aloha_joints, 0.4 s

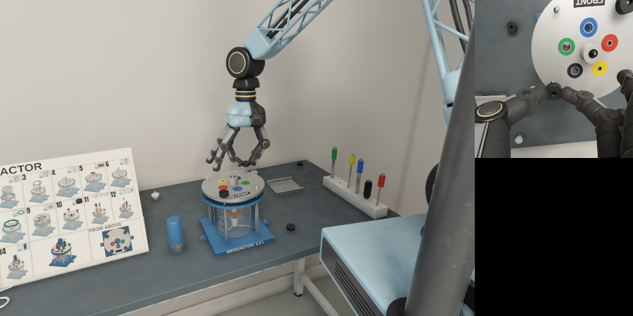R joints -2 21 37 114 -11 51 -49, 520 313 210, -6 4 -100, -5 100 4, 17, tips 0 -21 175, 30 94 177, 0 19 177, -30 106 172. Torso joints 453. Base. Camera -278 473 535, 92 -15 -37, -18 -98 -4
[-0.028, 0.358, 0.645, 1.991, -0.192, 0.891, -0.854, 0.11, 0.000, -0.021, 0.175, 0.030, 0.094, 0.177, 0.000, 0.019, 0.177, -0.030, 0.106, 0.172, 0.453, 0.000, 0.000, 0.000]

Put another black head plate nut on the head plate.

[-0.020, 0.370, 0.647, 1.992, -0.184, 0.882, -0.865, 0.02, 0.000, -0.004, 0.168, 0.030, 0.094, 0.177, 0.000, -0.007, 0.165, -0.030, 0.108, 0.171, 0.452, 0.000, 0.000, 0.000]
